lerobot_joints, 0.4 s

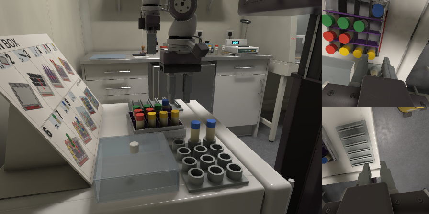R joints 3 36 33 89 0 22 -3, 451 -211 202, 0 0 -100, 1 -100 0, 22. L joints -16 52 34 82 1 12 -73, 425 86 105, 0 0 -100, -100 -3 0, 31. Torso joints 878. Base. Camera 577 602 276, -18 -92 -34, -98 20 0
{"right_j1.pos": 3.1, "right_j2.pos": 35.9, "right_j3.pos": 33.3, "right_j4.pos": 88.6, "right_j5.pos": -0.2, "right_j6.pos": 21.8, "right_j7.pos": -3.3, "right_grip.pos": 24, "left_j1.pos": -15.7, "left_j2.pos": 51.5, "left_j3.pos": 34.4, "left_j4.pos": 82.0, "left_j5.pos": 0.5, "left_j6.pos": 11.7, "left_j7.pos": -72.9, "left_grip.pos": 33, "t1.pos": 878.3, "forward.pos": 0.0, "left.pos": 0.0, "turn_left.pos": 0.0}

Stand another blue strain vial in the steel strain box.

{"right_j1.pos": 3.1, "right_j2.pos": 35.9, "right_j3.pos": 33.4, "right_j4.pos": 88.6, "right_j5.pos": -0.3, "right_j6.pos": 21.8, "right_j7.pos": -3.2, "right_grip.pos": 24, "left_j1.pos": -3.4, "left_j2.pos": 49.1, "left_j3.pos": 37.4, "left_j4.pos": 86.7, "left_j5.pos": -1.3, "left_j6.pos": 6.5, "left_j7.pos": -85.1, "left_grip.pos": 33, "t1.pos": 878.2, "forward.pos": -0.1, "left.pos": 0.1, "turn_left.pos": 0.0}
